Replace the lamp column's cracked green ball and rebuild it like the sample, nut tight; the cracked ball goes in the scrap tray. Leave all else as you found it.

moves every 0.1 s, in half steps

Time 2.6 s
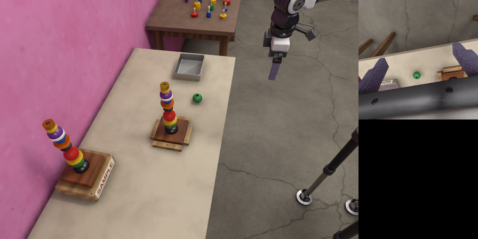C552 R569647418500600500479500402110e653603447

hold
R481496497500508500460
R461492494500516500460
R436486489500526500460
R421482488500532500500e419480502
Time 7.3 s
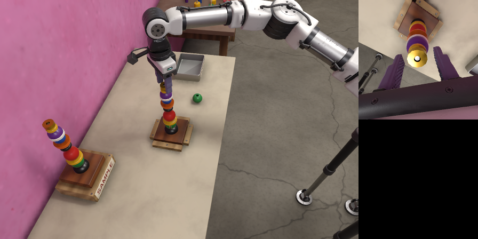C552 R478652405500600500449500586051e567603419

hold
hold
R500500500498500499465
hold
R499500502500500500500
hold
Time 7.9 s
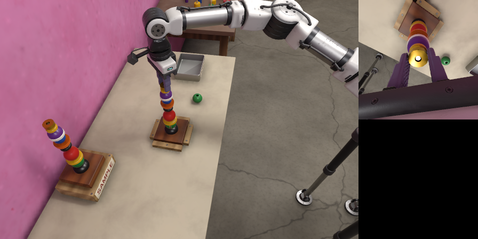C552 R478652405500600500448500586030e567603419

hold
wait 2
R499500502500456500500e503498499
R499498502500410500500
R499498502502386501500
R499498502502384501500e496512503
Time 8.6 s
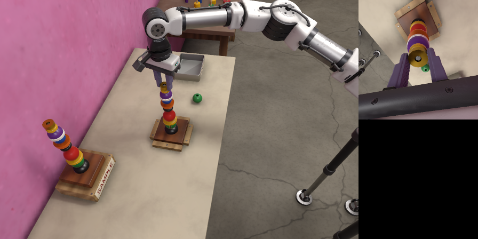C552 R478652405500600500409501541030e567605419

R499498502501386503500
R499498502501386503500e500508504
R499498502501386503500
R499498502501386503500e501504503
R499498502501386503500
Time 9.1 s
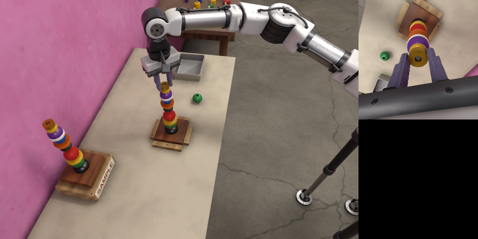C552 R478652405501600500417501444030e566607419

R501498503501386503500e502504505
R499498502501386503500
R499498502501386503500e503504504
R500498500501386503500
R501498503499386502500
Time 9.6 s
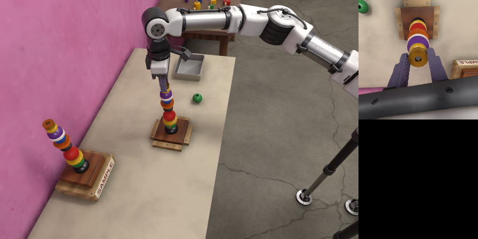C552 R478652405500600500505500400030e566609420

R501498503499384502500e500508504
R501498503501384503500
R500500500501386503500e499502502
R500500500502386501500
R499500502502386501500e498504499
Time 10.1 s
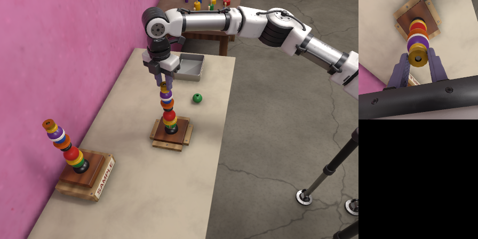C552 R478652405500600500588499452030e565611420

R501498503502386501500
R501498503501386503500e501502503
R499498502501386503500
R499500502501386503500e499504502
R499500502501386503500
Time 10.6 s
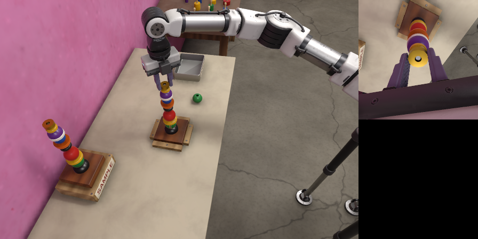C552 R478652405501600500587499550030e565612420

R499500502501386503500e503500504
R499500502501386503500
R499500502501386503500
R499500502501392503511e503504504
R499500502501430503500
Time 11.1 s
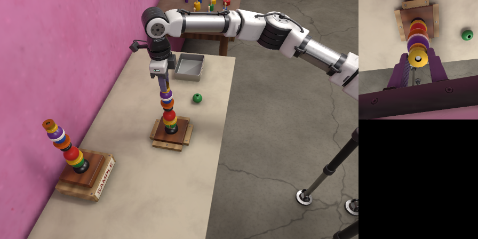C552 R478652405501600500508500600030e564614420

R499500502499472502500
hold
hold
hold
hold
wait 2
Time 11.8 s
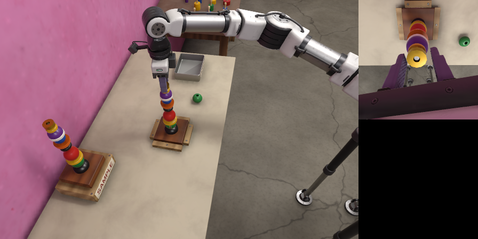C552 R478652405500600500503500600041e565614421

R500500500500546500500
R500500500500592500500e498494499
R500500500498614499500
R500498500498614499500e503490499
R501500498498614499500
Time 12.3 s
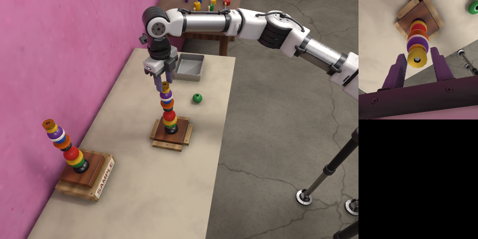C552 R478652405500600500568500574041e565613421

R501500498501614498500
R500500500501616498500e499496497
R498500499498616499500
R500500500498616499500e504490500
R500500500498614499500
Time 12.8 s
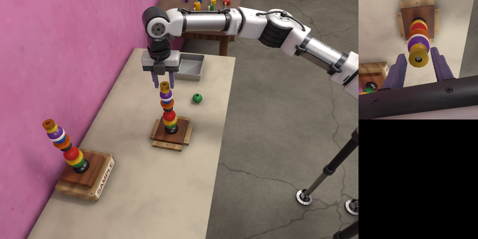C552 R478652405500600500598500480041e565611420

R500498500500614500500
R500500500498614499500e500494500
R500502500499616497500
R500500500499616497500
R501500498498614499500e504490500
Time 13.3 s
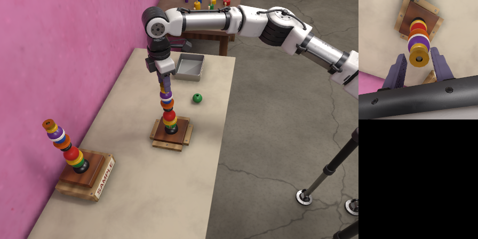C552 R478652405500600500533500406041e565610420

R500500500500614500500
R501500503500616500500
R498500499498616499500e501492498
R500500500498616499500
R501498498498614499500
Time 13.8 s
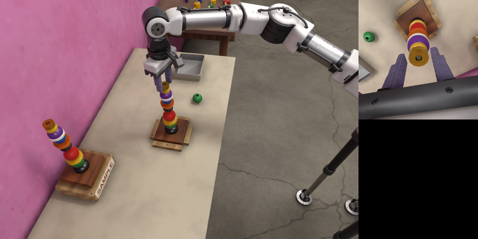C552 R478652405500600500436500423041e566608420

R500500500498614499500e504488497
R500500500498614499500
R500500500501616498500
R500500500501616498500e502490496
R500500500500614500500
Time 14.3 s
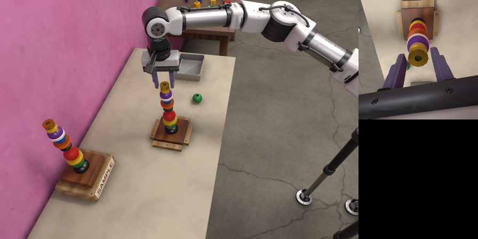C552 R478652405500600500401500515041e566605419

R500500500498614499500e504488497
R500500500498616499500
R498500499500608500500
R500500500500570500500
hold
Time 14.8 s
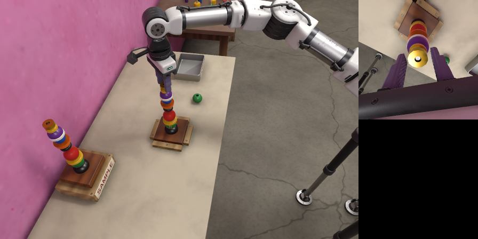C552 R478652405500600500451500587041e567603419

hold
R500500500500500500460
hold
hold
hold
hold
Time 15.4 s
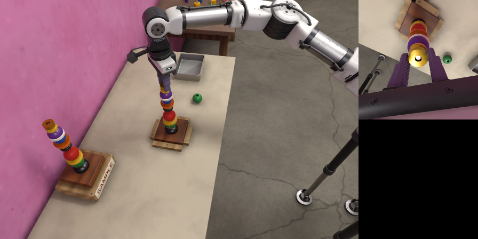C552 R478652405500600500452500588030e567603419

hold
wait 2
R499500502500454500500e501498498
R499500502500408500500
R499500502502386501500
R499500502502386501500e498510504
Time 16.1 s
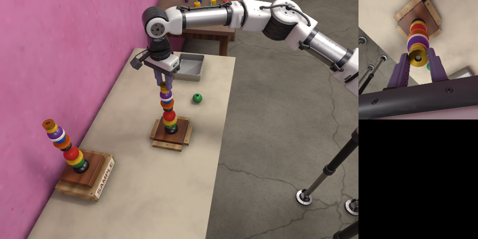C552 R478652405500600500415500553030e566605419

R499500502501384503500
R499500502501384503500e500508504
R499500502501384503500
R499500502501386503500e501506503
R499500502501386503500
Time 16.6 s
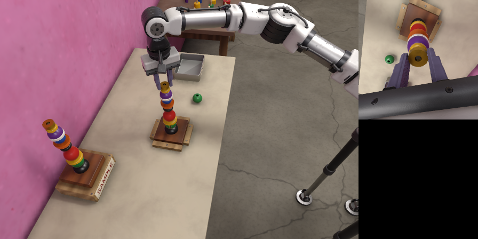C552 R478652405501600500411501455030e566607419

R499500502501384503500e500508504
R499500502501384503500
R501500503501384503500e502504505
R501500503501386503500
R501500503499386502500e504502504
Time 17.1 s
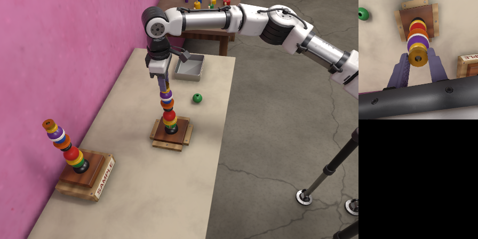C552 R478652405500600500493500400030e566609420

R501500503500384500500
R501500503502384501500
R500500500502384501500e499508502
R499500502501386503500
R501500503501386503500e500506504
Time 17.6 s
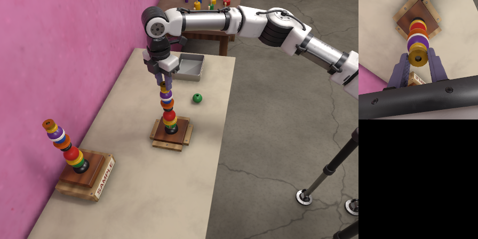C552 R478652405500600500582500442030e565611420

R501500503501386503500
R499500502501384503500e504498502
R499500502501384503500
R499500502501384503500
R499500502501384503500e501506503
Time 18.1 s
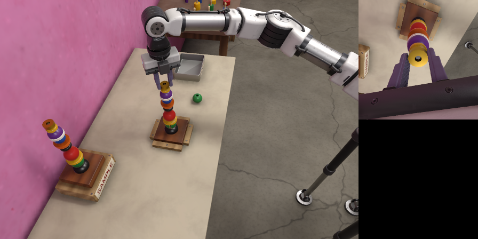C552 R478651405501600499591499540030e565612420

R499500502501386503500
R499500502501386503500e503502504
R499500502501384503500
R499500502500392504511
R499500502501430503500e503500504
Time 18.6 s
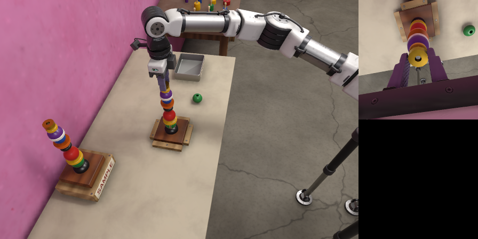C552 R478651405501600500514500599030e564614420

R499500502499472502500
hold
hold
hold
R498500499500546500500
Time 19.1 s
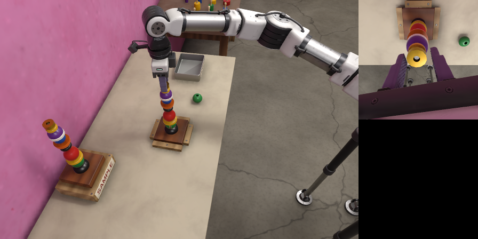C552 R478651405500600500502500600041e565613421

R500500500500592500500e500496500
R501500498500614500500
R500500500500614500500e502496501
R500500500498614499500
R500500500498616499500e503490499
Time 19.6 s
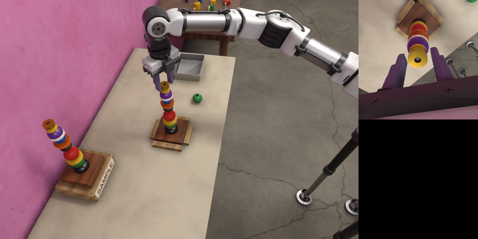C552 R478651405500600500581500559041e565613421

R500500500499616497500
R500500500499614497500
R501500498498614499500e500494500
R500500500500616500500
R500500500500616500500
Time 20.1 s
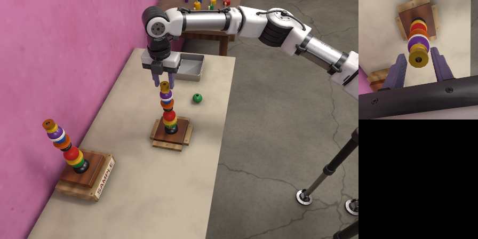C552 R478651405500600500592500461041e565611420

R500500500498614499500e501492498
R500500500498614499500
R500498500498616499500
R501500498498616499500e500494500
R500502500498614499500
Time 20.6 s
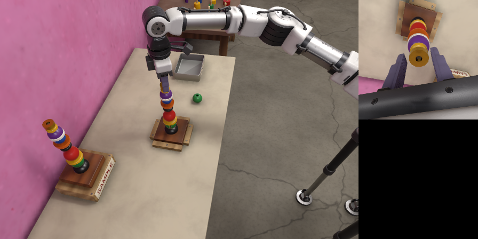C552 R478651405500600500514500401041e566610420

R500500500501614498500e504490497
R500500500499616497500
R500500500498616499500e499488497
R500500500500614500500
R500500500500614500500e501488498
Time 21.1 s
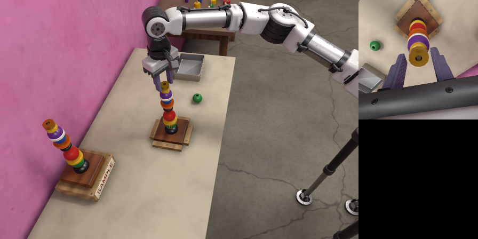C552 R478651405500600500422500437041e566607420

R500500500498614499500
R499500502498616499500e504488497
R500500500500616500500
R501498498500616500500
R500500500498614499500e504488497
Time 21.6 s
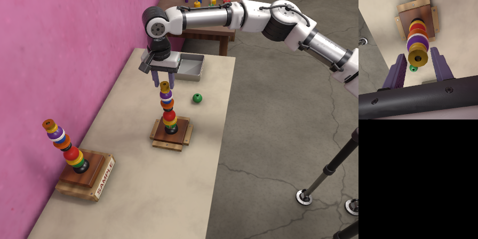C552 R478651405500600500406500534041e567605419

R500500500498614499500
R500500500500608500500
R500500500500570500500
hold
hold
